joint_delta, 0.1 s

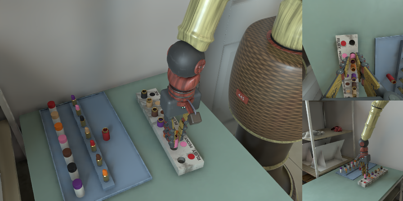R joints -12 23 33 102 -9 24 114, 515 88 861, 0 -7 -100, 100 -5 0, 20. Torso joints 274. Base. Camera 799 549 1480, -31 -68 -67, -91 42 0

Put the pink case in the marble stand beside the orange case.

R500503501498499498501494 B500500500
